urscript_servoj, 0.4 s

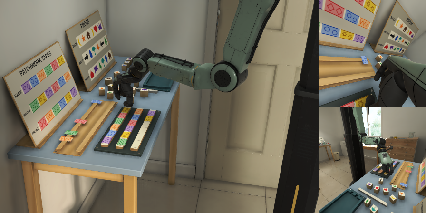R joints 7 7 85 -17 -56 29, 631 -102 838, 5 0 -100, 85 -52 5, 27, tips 22 24 128, 22 88 130, 8 52 89, -13 49 79. Torso joints 772. Base. Camera -183 1212 1565, 40 -81 -43, -89 -45 3
servoj([0.1270, 0.1172, 1.4896, -0.2973, -0.9722, 0.5126])
rq_move(196)
set_thumb([0.022, 0.024, 0.128])
set_index([0.022, 0.088, 0.130])
set_middle([0.008, 0.052, 0.089])
set_ring([-0.013, 0.049, 0.079])
set_torso([0.772])
set_base([0.000, 0.000, 0.0000])

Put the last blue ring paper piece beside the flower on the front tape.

servoj([0.2196, 0.3197, 1.2073, 0.0841, -0.8536, -0.1181])
set_thumb([0.021, 0.024, 0.129])
set_index([0.022, 0.089, 0.130])
set_base([0.000, 0.000, -0.0004])
